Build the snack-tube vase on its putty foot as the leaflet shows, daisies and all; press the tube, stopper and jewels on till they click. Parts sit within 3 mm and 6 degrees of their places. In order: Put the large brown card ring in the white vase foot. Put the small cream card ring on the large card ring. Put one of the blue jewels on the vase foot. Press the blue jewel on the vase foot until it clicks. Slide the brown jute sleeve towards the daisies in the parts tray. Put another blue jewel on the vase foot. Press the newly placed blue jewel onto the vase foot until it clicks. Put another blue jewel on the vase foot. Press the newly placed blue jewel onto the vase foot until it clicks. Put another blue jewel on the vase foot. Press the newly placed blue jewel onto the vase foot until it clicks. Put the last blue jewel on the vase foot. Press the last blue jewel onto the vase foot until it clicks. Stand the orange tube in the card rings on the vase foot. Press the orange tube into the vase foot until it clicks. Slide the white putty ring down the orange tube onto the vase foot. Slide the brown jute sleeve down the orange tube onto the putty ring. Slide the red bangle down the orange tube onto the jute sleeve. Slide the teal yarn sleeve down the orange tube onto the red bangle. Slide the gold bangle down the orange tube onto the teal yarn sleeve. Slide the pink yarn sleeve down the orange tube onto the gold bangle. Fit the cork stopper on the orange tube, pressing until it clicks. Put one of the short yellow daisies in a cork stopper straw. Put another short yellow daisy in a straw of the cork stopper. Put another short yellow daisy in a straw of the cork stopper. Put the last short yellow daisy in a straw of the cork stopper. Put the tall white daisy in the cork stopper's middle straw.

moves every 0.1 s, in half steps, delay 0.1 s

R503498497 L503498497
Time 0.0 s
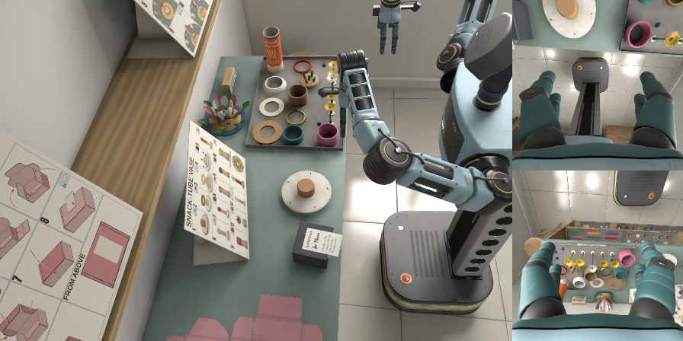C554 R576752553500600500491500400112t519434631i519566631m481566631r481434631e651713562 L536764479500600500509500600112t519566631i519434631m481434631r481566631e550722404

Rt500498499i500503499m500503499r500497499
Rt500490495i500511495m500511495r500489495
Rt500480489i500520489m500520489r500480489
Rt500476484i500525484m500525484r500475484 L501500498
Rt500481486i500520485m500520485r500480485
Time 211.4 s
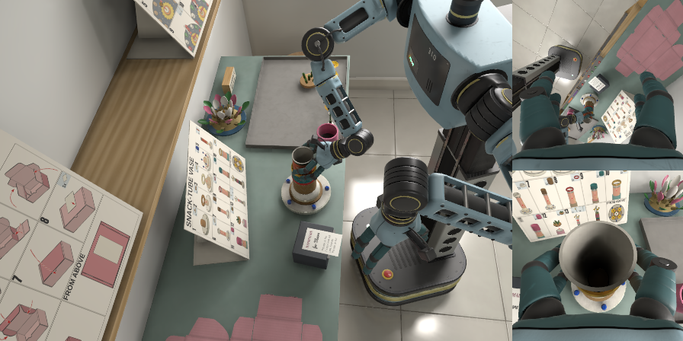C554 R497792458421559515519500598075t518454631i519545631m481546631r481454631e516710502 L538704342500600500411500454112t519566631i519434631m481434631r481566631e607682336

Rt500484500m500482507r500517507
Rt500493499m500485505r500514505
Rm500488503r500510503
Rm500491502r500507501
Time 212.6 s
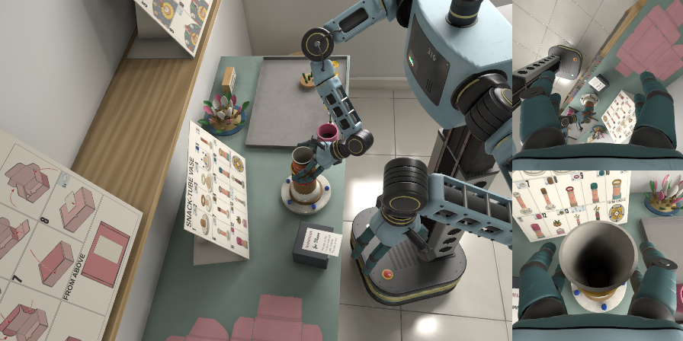C554 R497793458421559515519500598112t518435631i519565631m481557634r481442633e516710502 L538704342500600500411500454112t519566631i519434631m481434631r481566631e607682336

R559456492
R580440487r500497499e502476467
R581432488e502464457
R567428489e501446453
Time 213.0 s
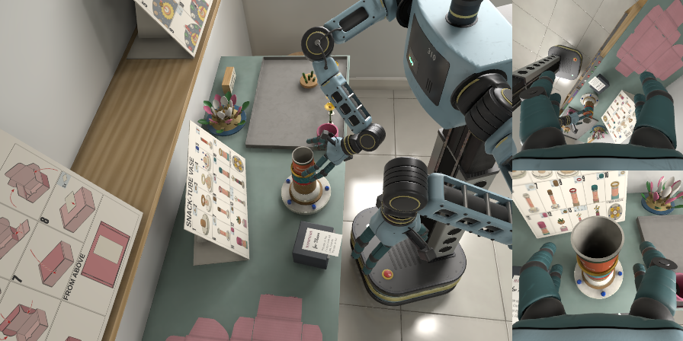C554 R507785456421560514518501598112t518435631i519565631m481564632r481436631e516708501 L538704342500600500411500454112t519566631i519434631m481434631r481566631e607682336

R548438502497502497500t500513500i500488500m500489499r500512500e498446469
R537460518494506492500e491456495
R536488544485512484500t500512500i500488500m500489500r500512500e487468518
R544514566477520475500i500496500m500496500r500504500e482480543
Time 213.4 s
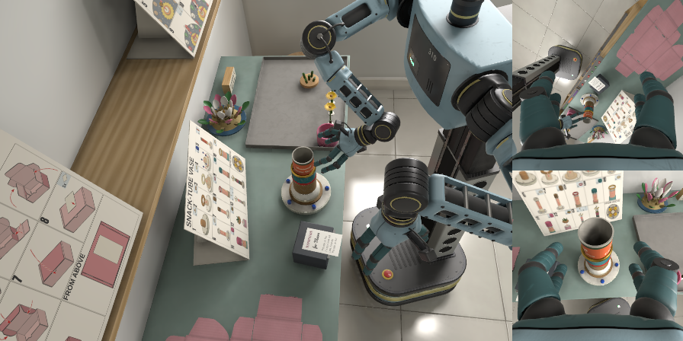C554 R516776457423562514519503598093t518447631i519555631m481555631r481445631e515700496 L538704341500600500411500454112t519566631i519434631m481434631r481566631e607682336

R551532583471524470500t500501500e480496567
R555544589469528466500t500506501i500492501m500491501r500508501e481512587
R553550592469530463500t500501500i500497500m500497500r500502500e486520606
R546554594470532461500t500506501i500492501m500493501r500508501e493526628
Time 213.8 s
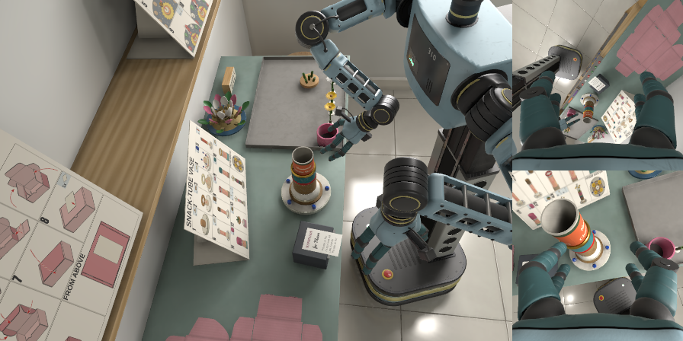C554 R524782470436576511534514593083t518451631i519550632m481550632r481450632e512698505 L538704342500600500411500454112t519566631i519434631m481434631r481566631e607682336

R536554594471534463500t500497499i500501499m500502499r500498499
R525554597473534461500m500502499
R513554598476536461500e527498657
R502554599476536461500t500499500e552502676
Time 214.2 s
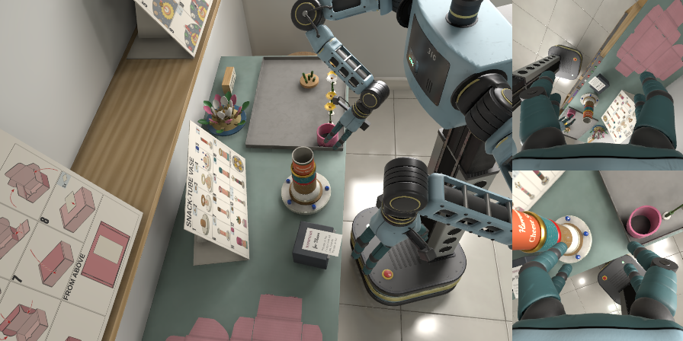C554 R530793487459591508557519580084t518450631i519549631m481550631r481450631e513701534 L538704342500600500411500454112t519566631i519434631m481434631r481566631e607682336

R490554602478538461500i500501500e578506682
R479554605480538462500e599506671
R470560606483538462500e602508639
R467570606487538463500e593514603
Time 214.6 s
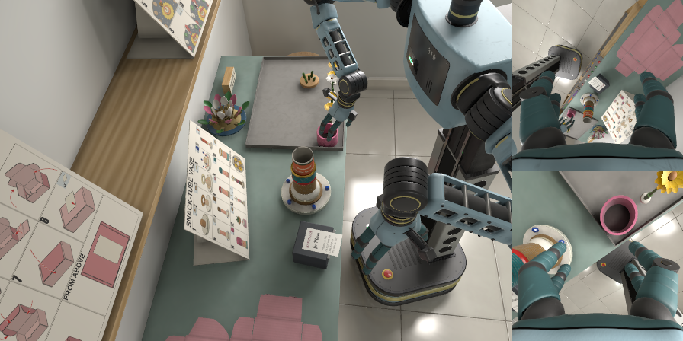C554 R528801502480598504575513565085t518450631i519550631m481550631r481449631e522702556 L538704342500600500411500454112t519566631i519434631m481434631r481566631e607682336

R470574590490532468500e567520563
R477572567493524478500e538524527
R486556541495514488500
R496534520
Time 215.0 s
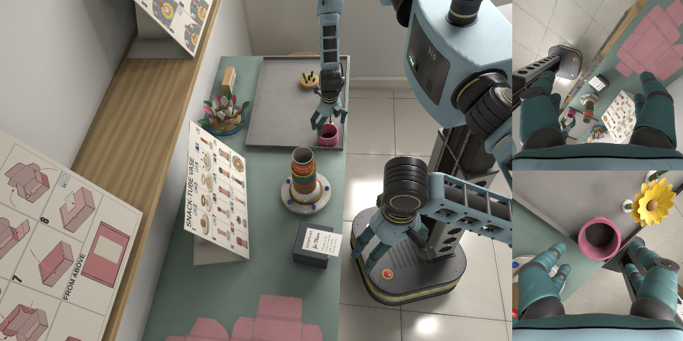C554 R524814515498600500586501551085t518450631i519551631m481551631r481449631e535705569 L538704342500600500411500454112t519566631i519434631m481434631r481566631e607682336

hold
hold
R502500501500500500500
hold
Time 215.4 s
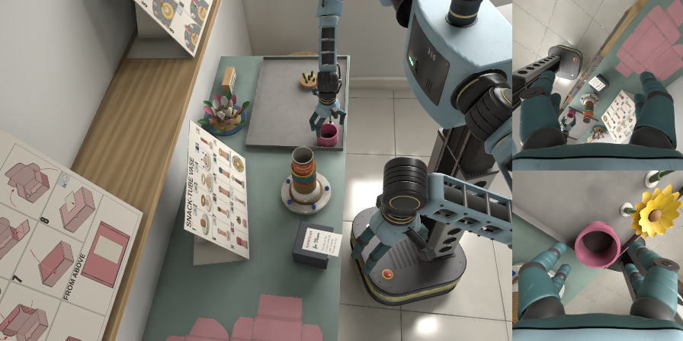C554 R524816517500600500587501549085t518450631i519551631m481551631r481449631e535707569 L538704342500600500411500454112t519566631i519434631m481434631r481566631e607682336

hold
R501524498
R503548497
R503556497501500498500
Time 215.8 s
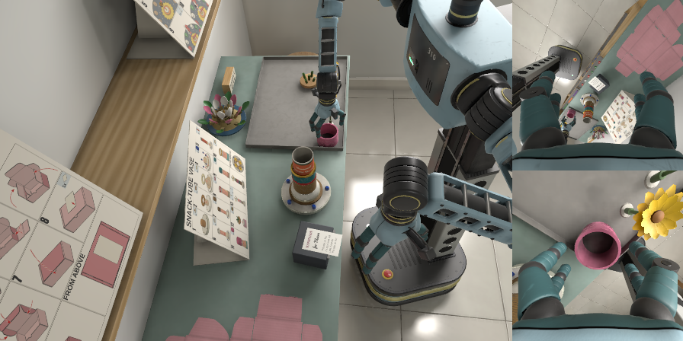C554 R524818517500600500587500549085t518450631i519551631m481551631r481449631e535707569 L538704342500600500411500454112t519566631i519434631m481434631r481566631e607682336

R504548498
R503530500
hold
hold
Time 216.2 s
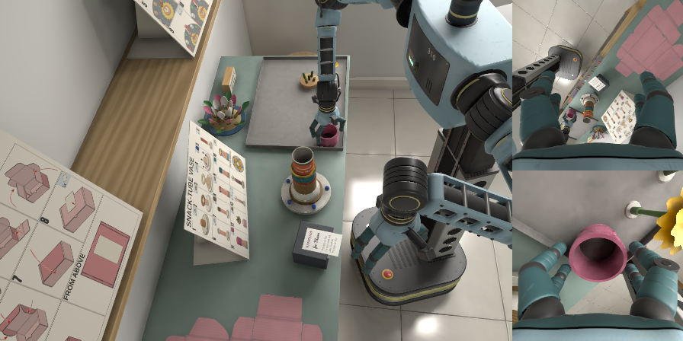C554 R524826516501600500587499549085t518450631i519550631m481551631r481449631e533712565 L538704342500600500411500454112t519566631i519434631m481434631r481566631e607682336

Rt500506500i500494500m500494500r500506500
Rt500502500i500497500m500497500r500503500
Rt500506501i500491501m500491501r500509501
Rt500505500i500495500m500495500r500505500
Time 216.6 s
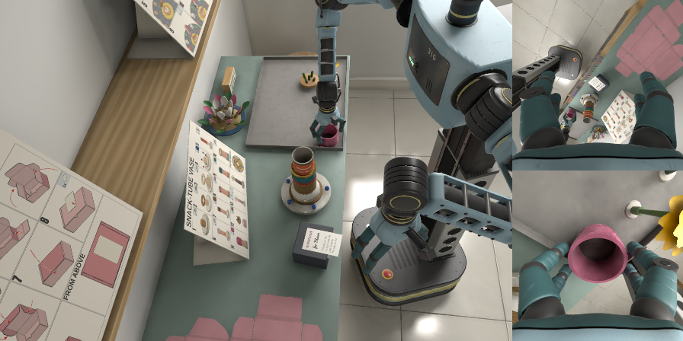C554 R524826516501600500587499549078t518453631i519547631m481547631r481453631e533713564 L538704342500600500411500454112t519566631i519434631m481434631r481566631e607682336

Ri500495500m500495500r500505500
Rt500504500i500496500m500496500r500504500
Rt500501500
Rt500505500i500490500m500490500r500509500
Rt500509499i500484499m500484499r500515499
Rt500510500i500484499r500516499
hold
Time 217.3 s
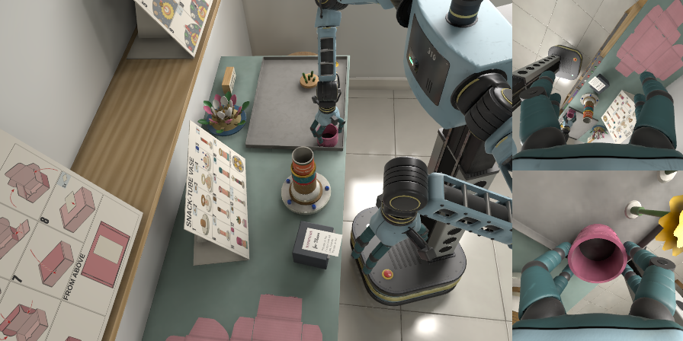C554 R524826516500600500587499549068t519458631i519542631m481541631r481458631e533713564 L538704342500600500411500454112t519566631i519434631m481434631r481566631e607682336

hold
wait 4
R503474500
R503446500
R503412500
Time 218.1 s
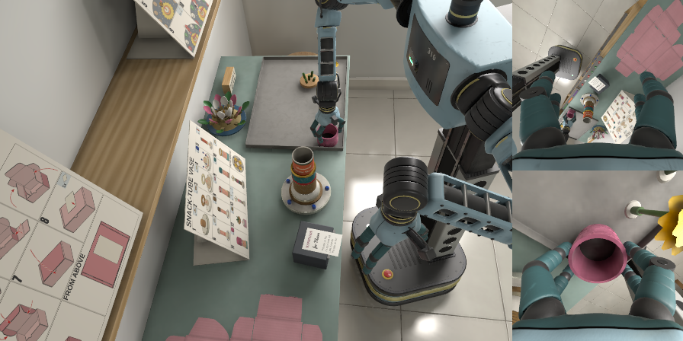C554 R524825516500600500587499549067t519459631i519542631m481541631r481459631e533712565 L538704342500600500411500454112t519566631i519434631m481434631r481566631e607682336

R500390500e522442542
R498376493e525438542
R493374481e520446532
R486380461e504460514
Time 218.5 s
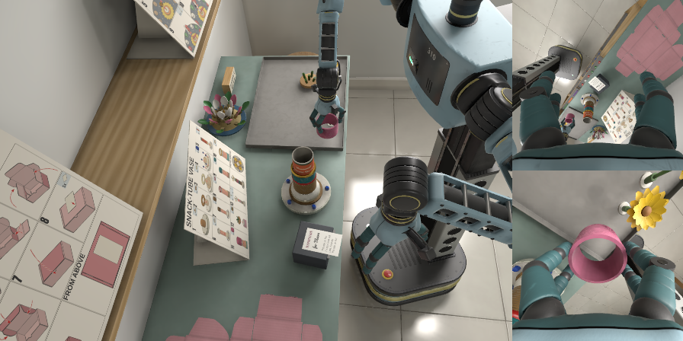C554 R523809516500600500587500549067t519459631i519542631m481541631r481459631e537703572 L538704342500600500411500454112t519566631i519434631m481434631r481566631e607682336

R478388442e483468496
R470396424
R465404415
R463412408
